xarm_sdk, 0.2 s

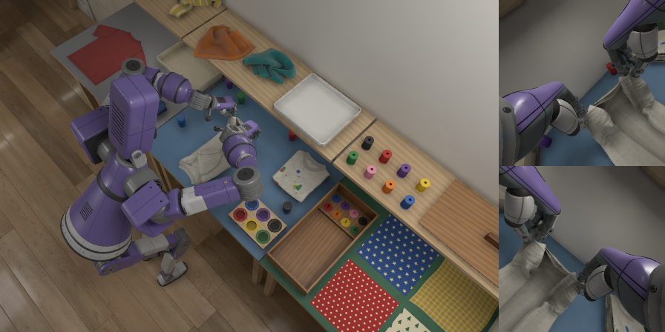R 600 -44 846, 16 -1 -99, 97 20 16, 0, tips 16 45 122, 21 58 125, 4 56 124, -12 53 121. L 600 103 846, 16 0 -99, -97 21 -16, 0, tips 16 -45 122, 21 -59 125, 4 -57 124, -13 -54 122. Base. Camera -7 -773 2353, 30 36 -88, 78 -62 1
right.set_servo_cartesian([600.1, -44.1, 846.3, 171.0, 2.2, 101.4])
right.set_gripper_position(0)
right.move_thumb(15.8, 44.8, 122.2)
right.move_index(20.9, 58.4, 125.2)
right.move_middle(3.8, 55.9, 124.3)
right.move_ring(-12.5, 53.1, 121.4)
left.set_servo_cartesian([599.9, 102.6, 846.4, -171.1, 1.7, -101.7])
left.set_gripper_position(0)
left.move_thumb(16.3, -44.7, 121.6)
left.move_index(20.7, -58.8, 124.8)
left.move_middle(3.7, -57.1, 124.2)
left.move_ring(-12.7, -54.4, 121.8)
base.move(0.0, 0.0, 0.0)

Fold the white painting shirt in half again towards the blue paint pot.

right.set_servo_cartesian([597.1, -44.1, 848.2, 170.8, 2.2, 101.4])
right.move_thumb(16.7, 52.4, 118.9)
right.move_index(20.1, 50.9, 122.8)
right.move_middle(3.8, 52.9, 123.3)
right.move_ring(-12.5, 53.8, 121.4)
left.set_servo_cartesian([597.1, 102.4, 847.2, -171.0, 1.9, -101.7])
left.set_gripper_position(5)
left.move_thumb(17.0, -51.1, 118.5)
left.move_index(20.3, -50.7, 121.8)
left.move_middle(4.0, -56.0, 123.9)
left.move_ring(-12.7, -54.3, 121.8)
